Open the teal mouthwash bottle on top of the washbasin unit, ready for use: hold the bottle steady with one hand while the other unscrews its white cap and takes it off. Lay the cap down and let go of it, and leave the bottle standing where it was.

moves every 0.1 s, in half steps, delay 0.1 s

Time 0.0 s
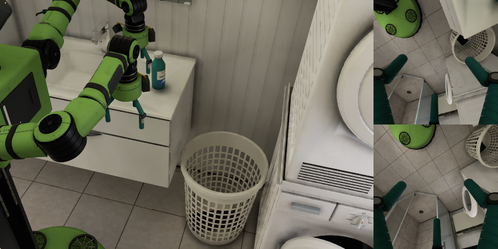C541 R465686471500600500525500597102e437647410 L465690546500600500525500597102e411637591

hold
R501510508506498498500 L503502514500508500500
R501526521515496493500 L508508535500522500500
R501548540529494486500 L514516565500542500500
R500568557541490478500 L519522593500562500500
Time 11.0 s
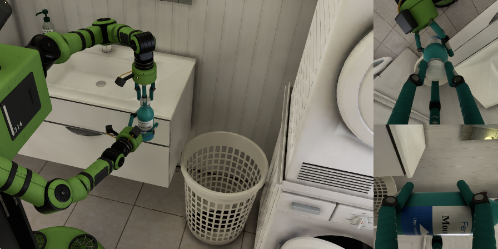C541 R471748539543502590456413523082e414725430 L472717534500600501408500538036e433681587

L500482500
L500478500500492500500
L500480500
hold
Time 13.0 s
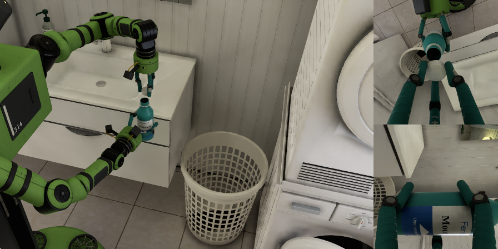C541 R471747539543500590455413522082e413725430 L474709540500600500401500511036e430675589

L532518631
L530540627
L528566613
L525588599
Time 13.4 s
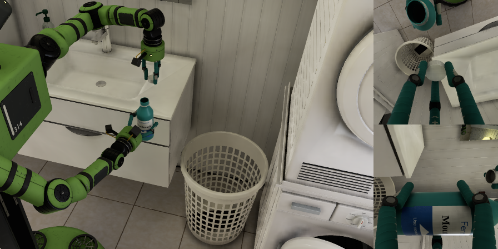C541 R471747539543500590455413522082e413725430 L479710559499600499401500511036e421668595

L521606586
L518616578
L516622573
L515624571
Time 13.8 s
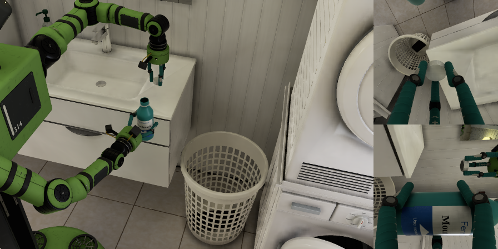C541 R471747539543500590455413522082e413725430 L482724574499600500401500511036e416666596

L516624566
L515624563
L514624552
L510622543
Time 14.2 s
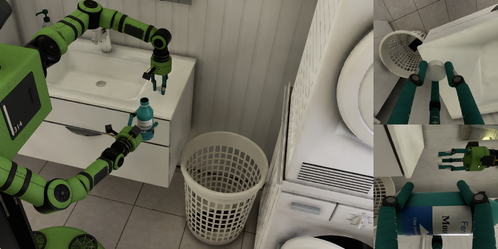C541 R471747539543500590455413522082e413725430 L485744584500600500401500511036e418670596

L506612530
L503596520
L501574510
L501552504
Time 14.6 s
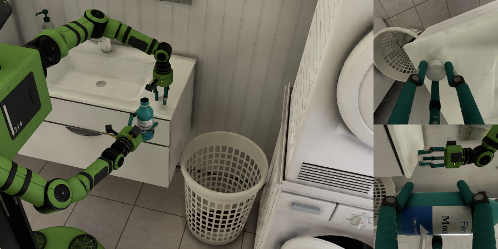C541 R471747539543500590455413522082e413725430 L486762590500600500401500511036e422678593

L500530500502500499500
hold
hold
hold
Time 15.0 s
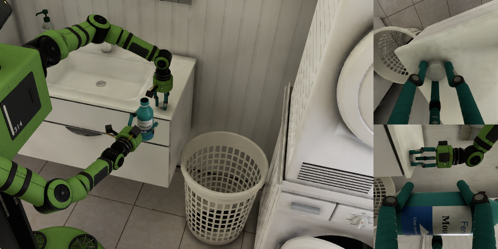C541 R471747539543500590455413522082e413725430 L486768591500600500401500511036e423681592

L499504498500500500526
hold
hold
hold
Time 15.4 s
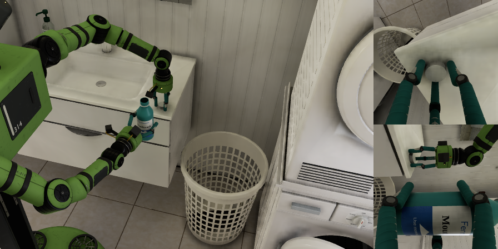C541 R471747539543500590455413522082e413725430 L486769591500600501401500511055e423682592

L500494500
L499472498
L499442496
L497406486
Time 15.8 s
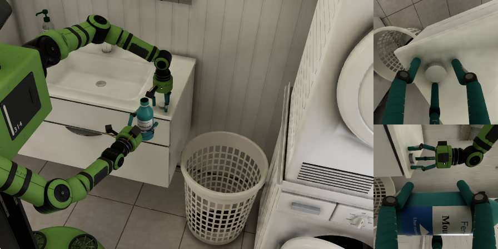C541 R471747539543500590455413522082e413725430 L486768591500600501401500511062e423681592

L492380477
L489366461
L485364450
L483366438
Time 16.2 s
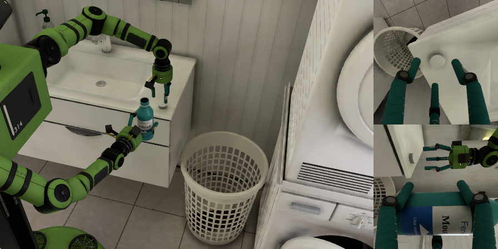C541 R471747539543500590455413522082e413725430 L486752588500600501401500511062e420673595

L481370432
L482372428
L481374424
L479378419498500501500
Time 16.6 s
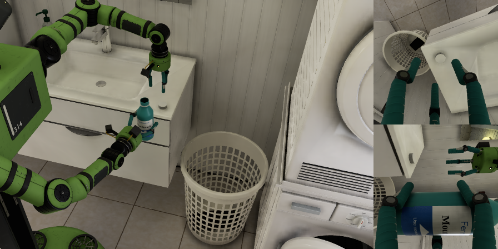C541 R471747539543500590455413522082e413725430 L483732578500600501401500511062e416666596

L477388408
L472408393
L470430379
L466458368
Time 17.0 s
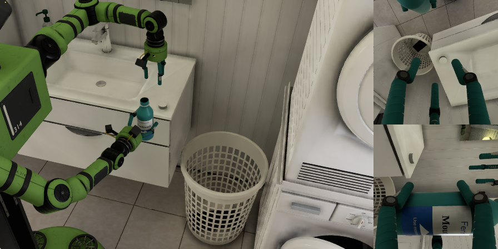C541 R471747539543500590455413522082e413725430 L480714565501600501401501511062e418666596

L467486364e572556463
L467522372e564552464
L472552387e554546465
L479568420
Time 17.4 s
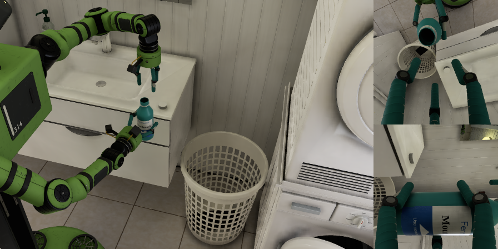C541 R471747539543500590455413522082e413726430 L475709544501600501401501511062e428674591

L486568452
L491550480
hold
hold
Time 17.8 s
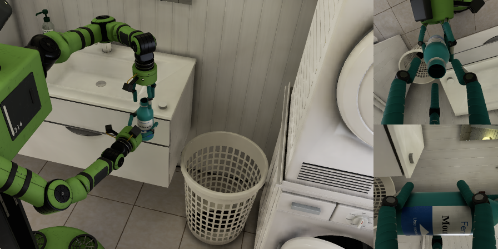C541 R471747539543500590455413522082e413726430 L472719534500600501401500511062e432679588

hold
L500500500
hold
L500500500500500500460
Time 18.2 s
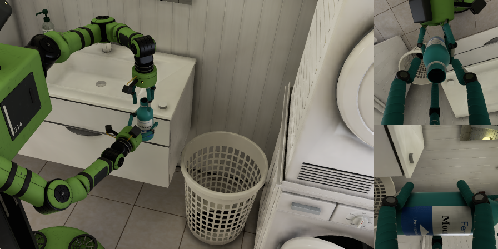C541 R471747539543500590455413522082e413726430 L472721534500600500401500511062e431679588

L500500500500500500460
L500500500500500500460
hold
hold
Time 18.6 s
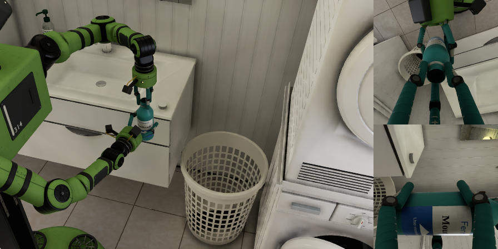C541 R471748539543501590456413522082e413726430 L472721534500600500401500511031e431679588

hold
R497496499501500497521
hold
R497498499
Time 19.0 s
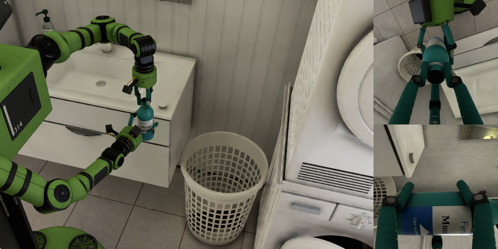C541 R471747539544501590456413522083e413726430 L472721534500600500401500511031e431679588

hold
R493502485 L503496509
R482502464 L512496530
R467502433 L522496558500494500500
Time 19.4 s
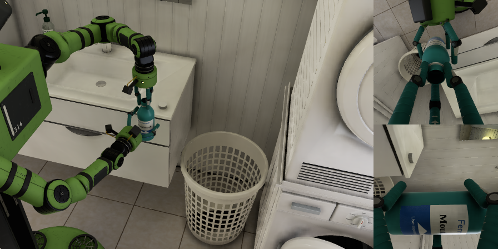C541 R471747539544500590455413522102e413726430 L472721534500600500401500511031e431679588

R453500406 L528496583500484500500
R449498399 L528496607502468499500
R455498410 L523496625502454499500
R466498436 L516496636502444499500
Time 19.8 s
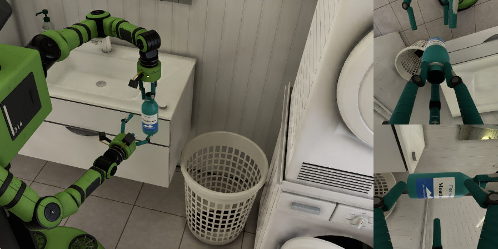C541 R465747527544500590455413522102e408731416 L476721545500600500400500505031e426675592

L513496644502438499500
R491500486 L507498645502436499500
L505498646502434499500
L505496646502434499500
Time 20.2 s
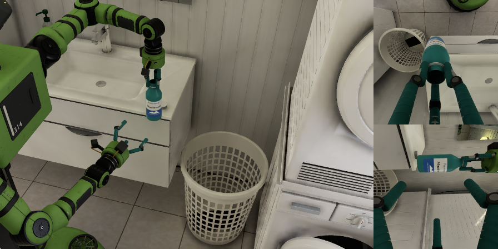C541 R461747519544500590455413522102e404732408 L478721566500600500403500474031e416665596

L504496644502434499500
L504496644502434499500
L503496645502436499500
L504496644502436499500
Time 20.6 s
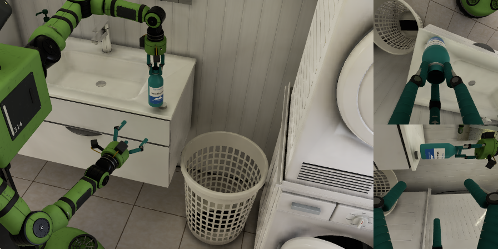C541 R461747519544500590455413522102e404732408 L479721588500600500419500442031e410658597

L504496644502436499500
L503500640502434499500
L504508636502434499500
L502524618502440499500
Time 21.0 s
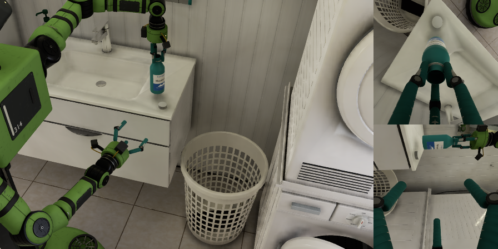C541 R461747519544500590455413522102e404732408 L480720611500600500443500418031e411660597

L502540592502448499500
L501550559503462501500
L500548532
L500534513
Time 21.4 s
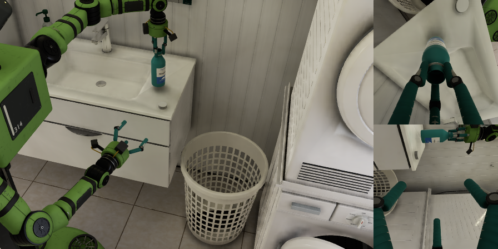C541 R461747519544500590455413522102e404732408 L480725627501600500470500405031e417667596

L499518503500498500500
L500506500
hold
hold
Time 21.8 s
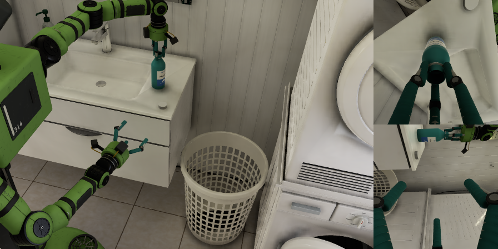C541 R461747519544500590455413522102e404732408 L480730629500600501474501403031e418669595

hold
hold
hold
hold
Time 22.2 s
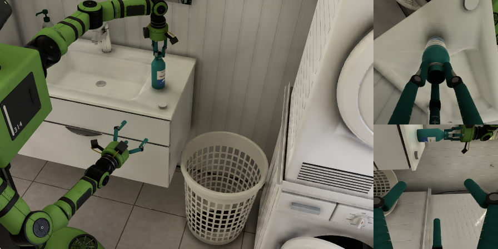C541 R461747519544500590455413522102e404732408 L480730629500600500474501403031e419669595

R499502498 L501498497
hold
hold
hold
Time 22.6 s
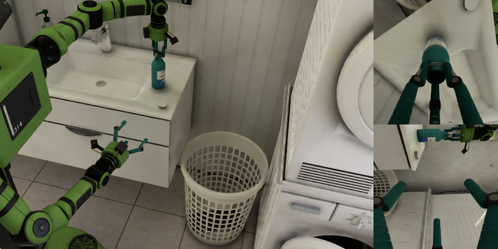C541 R461747519544500590455413522102e404732408 L480730629500600500474501403031e419669595

L499498498
hold
L499498498500500500533
hold
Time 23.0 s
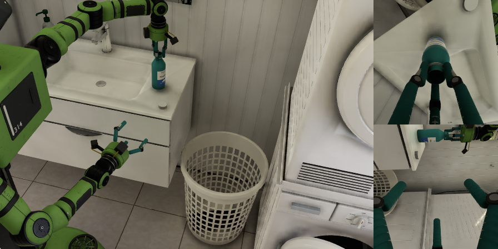C541 R461747519544500590455413522102e404732408 L480730629500600500474500403031e419669595

hold
L500500500
L500498500500502500500
L500476500500508500500
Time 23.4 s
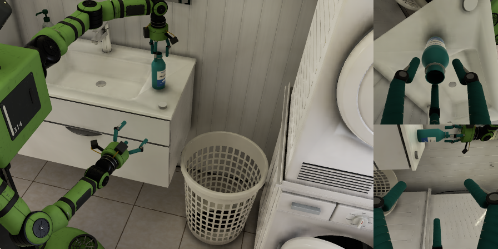C541 R461747519544500590455413522102e404732408 L480730629500600500474500403064e418669595

L499448498500516500511
L499414484500528500500
L497396465500538500523
L495400434500544500500
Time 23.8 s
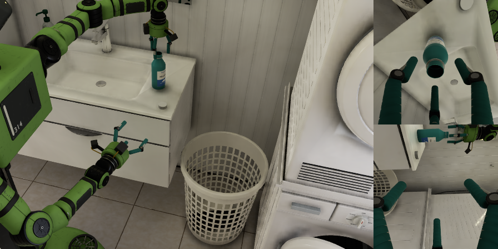C541 R461747519544500590455413522102e404732408 L480724628500600500468500405076e418667596

L491418410500546500517
L489444400500542500500e457464510
L489464406499534503500e466472505
L493482435498522501500e482486504
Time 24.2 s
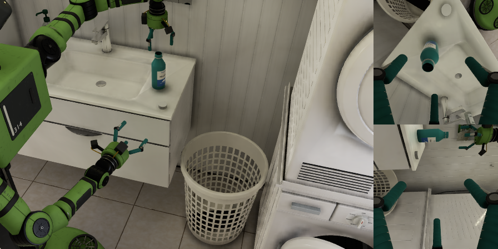C541 R461747519544500590455413522102e404732408 L479710617501600501446501416102e412661597

hold
R503500501 L498500488498504501500
hold
L499500498
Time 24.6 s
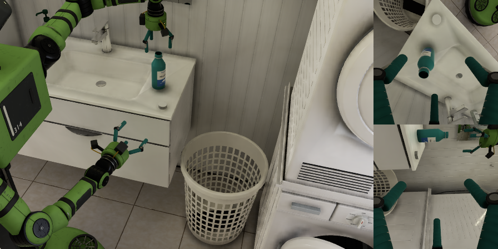C541 R461747519544500590455413522102e404732408 L478707609500600501439501421102e410659597

hold
hold
hold
hold
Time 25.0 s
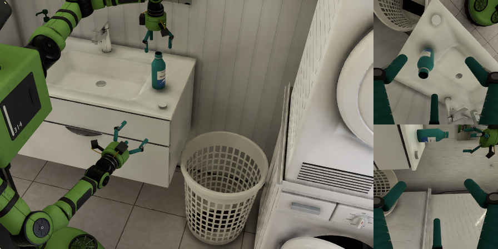C541 R461747519544500590455413522102e404732408 L478707609500600500438500421102e410659597

hold
hold
hold
hold
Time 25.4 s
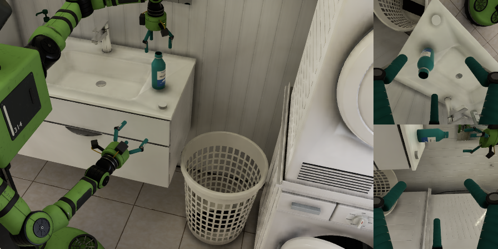C541 R461747519544500590455413522102e404732408 L478707609500600500438500421102e410659597

hold
hold
hold
hold
